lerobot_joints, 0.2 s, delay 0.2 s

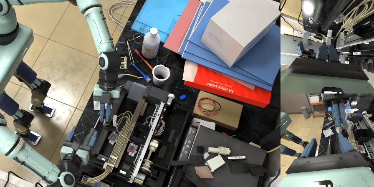R joints 18 51 1 58 40 91 51, 482 -175 189, -10 91 -41, 99 15 9, 72. L joints 13 59 53 76 -38 40 -41, 526 -91 192, 20 -68 -70, 96 28 0, 11. Torso joints 321. Camera 715 -493 1478, -7 39 -92, 93 36 8
{"right_j1.pos": 18.5, "right_j2.pos": 51.2, "right_j3.pos": 0.7, "right_j4.pos": 58.0, "right_j5.pos": 40.4, "right_j6.pos": 91.2, "right_j7.pos": 50.6, "right_grip.pos": 77, "left_j1.pos": 13.1, "left_j2.pos": 58.6, "left_j3.pos": 53.4, "left_j4.pos": 75.9, "left_j5.pos": -37.7, "left_j6.pos": 40.1, "left_j7.pos": -41.1, "left_grip.pos": 12, "t1.pos": 321.0}

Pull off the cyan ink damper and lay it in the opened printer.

{"right_j1.pos": 20.1, "right_j2.pos": 62.1, "right_j3.pos": 2.3, "right_j4.pos": 49.5, "right_j5.pos": 46.9, "right_j6.pos": 88.6, "right_j7.pos": 56.6, "right_grip.pos": 77, "left_j1.pos": 15.0, "left_j2.pos": 64.9, "left_j3.pos": 61.4, "left_j4.pos": 70.3, "left_j5.pos": -36.4, "left_j6.pos": 54.8, "left_j7.pos": -57.4, "left_grip.pos": 8, "t1.pos": 322.0}
